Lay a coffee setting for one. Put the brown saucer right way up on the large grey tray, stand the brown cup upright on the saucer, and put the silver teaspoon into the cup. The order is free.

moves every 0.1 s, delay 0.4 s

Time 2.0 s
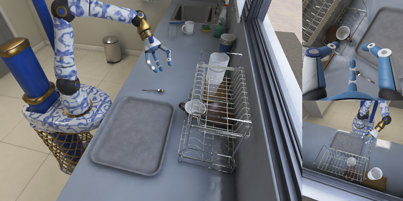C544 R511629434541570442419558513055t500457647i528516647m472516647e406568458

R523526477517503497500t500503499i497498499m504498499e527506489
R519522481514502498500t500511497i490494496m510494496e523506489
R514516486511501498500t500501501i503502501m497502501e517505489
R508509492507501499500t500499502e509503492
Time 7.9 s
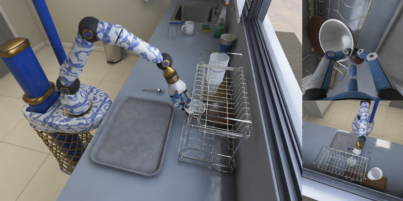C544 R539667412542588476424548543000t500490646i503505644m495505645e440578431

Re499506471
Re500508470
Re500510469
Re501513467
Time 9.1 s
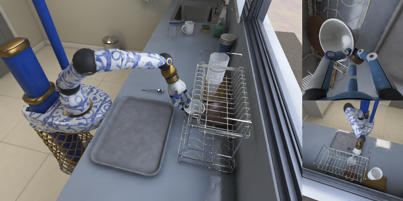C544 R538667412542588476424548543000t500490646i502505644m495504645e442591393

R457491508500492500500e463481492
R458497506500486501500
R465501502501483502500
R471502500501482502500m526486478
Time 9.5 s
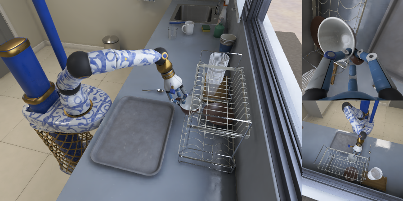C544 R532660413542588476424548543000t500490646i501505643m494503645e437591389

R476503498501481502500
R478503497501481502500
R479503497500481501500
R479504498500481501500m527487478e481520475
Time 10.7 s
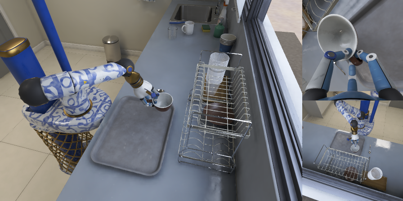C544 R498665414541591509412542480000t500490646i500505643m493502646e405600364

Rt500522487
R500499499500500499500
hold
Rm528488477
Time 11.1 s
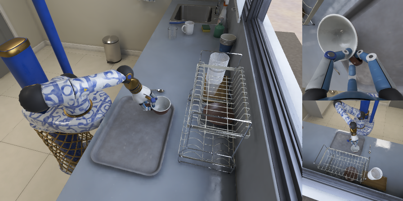C544 R496671414540591512412541476000t500490646i500505643m493502646e404604361

hold
hold
hold
R500500500
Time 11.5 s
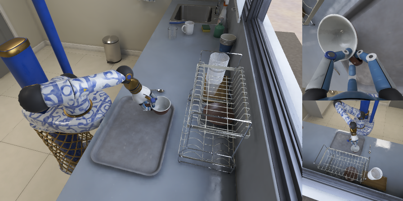C544 R496671414540591512412542476000t500490646i500505643m493502646e404604361

hold
Rt500521487m529488476
hold
hold
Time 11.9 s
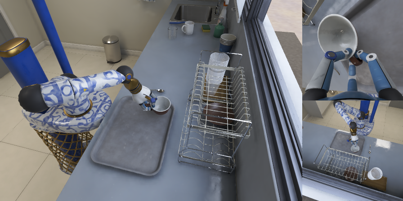C544 R496671414540591512412542476000t500490646i500505643m493503646e404604361

R500501502498500501500
R500504505496500502500
R501506507496500502500
R500507507496500502500
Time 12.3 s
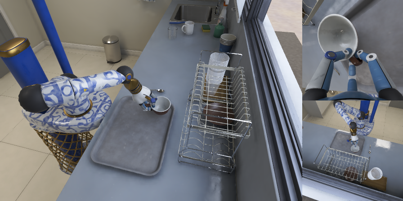C544 R496671414540591512412542476000t500490646i500505643m493503646e404604361

R500507504497500502500
R500507502498500501500t500520488i482486483m527487478
R500506501499500501500t500510495i491492493m515494491
Rt500499500i500500501m500499500
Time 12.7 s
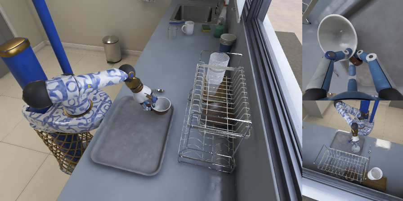C544 R497673416538592507411538474000t500490646i500505643m493503646e407602363

Ri501500500m499500500
Rt500499500i502501500m498501500
Rt500499500i503501500m498501500
Rt500497499i503501499m498502499
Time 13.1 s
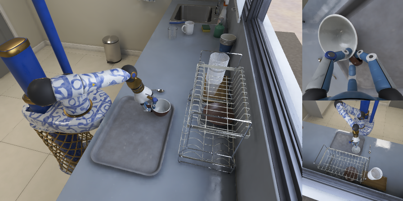C544 R497676416535593505410535473000t500490647i500505643m493503646e411601365

Rt500491499i511504501m492505500
Rt500487500i520507502m488508500
Rt500489500i523508502m489508501
Ri517505501
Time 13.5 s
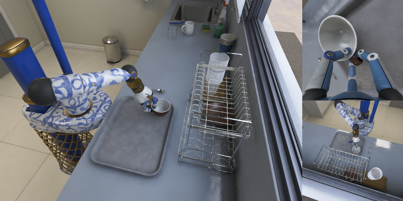C544 R497676416536593505411535473005t500487647i503507644m490504646e411601365

Ri505501501m496503500
Ri499499501m498501500
Ri497499501
hold
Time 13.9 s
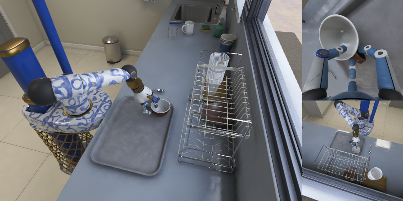C544 R497676416536593505411536473035t500474646i523514646m479512646e411601365

hold
R497489499
R496477498
R498468498500501498500
R504465497501503496500t500502500i497498500m502499500
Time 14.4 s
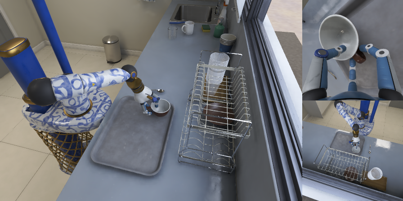C544 R497676416536593505411536473039t500473646i524514647m477513646e411601365

R518475497501506492500t500504500i495497500m504498500e497494504
R532487497501509487500t500504500e507495506
R540495498501510485500t500503499i495497498m504498498
R540497498501510485500t500510497i487493494m512493495
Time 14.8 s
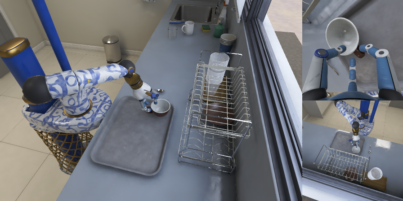C544 R496668416537593504411537473038t500473646i524514647m477513646e407598365

R540500498501511484500t500501500i497498499m502499500
R540503498501511484500t500505498i493496497m506496497e521494511
R540505498501510485500t500496502i507504503m494503503e526501508
R540508498500510485500e531509505
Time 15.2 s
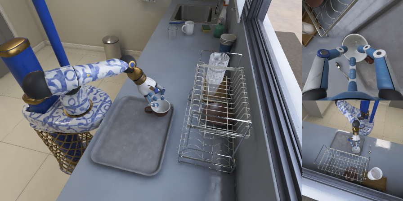C544 R507661415551586501415551484029t500477646i519511647m481511646e408596368

R540512498500511484500m495503503e535517502
R540514499501511484500e538526500
R538515499501510485500e537531499
R534514499500509486500e535532500
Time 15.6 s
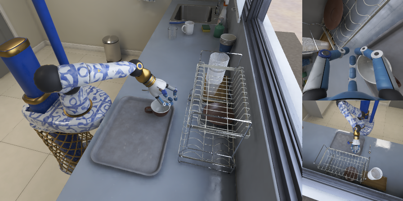C544 R525661414568573494427568497016t500482645i512507644m486508644e418594372

R526511500500507489500e528526501
R518508500500505492500e519519502
R509505500e510511501
hold
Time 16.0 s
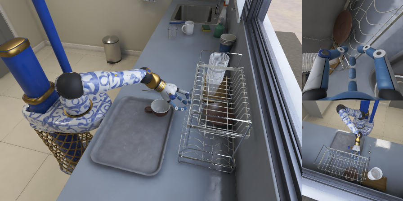C544 R542665413581557484443582508027t500478647i519511646m481511647e433603373

hold
hold
hold
R509504498
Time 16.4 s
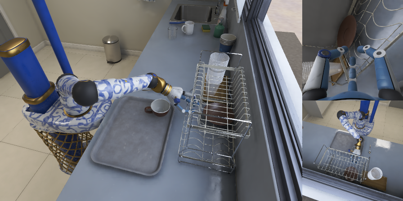C544 R551668413585548478454588512028t500478647i519511646m481511647e441611374

R518508496
R522510495
R520509494e512513503
R517507495e510513502
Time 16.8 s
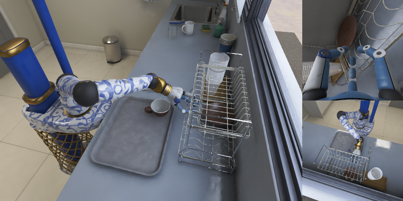C544 R551668413585547478454588512028t500478647i519511646m481511647e441611373

R514505496
R511502497
R510500497
R510499497
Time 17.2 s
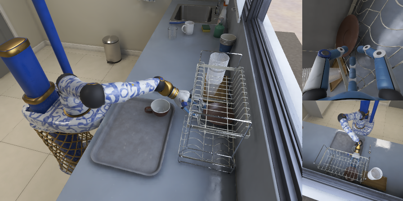C544 R560672411585547478454588512028t500478647i519511646m481511647e446615375

R509499498
R505499499
hold
R500499499
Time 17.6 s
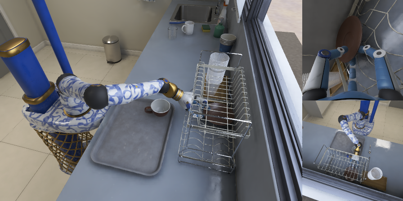C544 R565672409585547478454588512028t500478647i519511646m481511647e449618376

Rt500505500
hold
Rt500505500
Rt500505500
Rt500505500
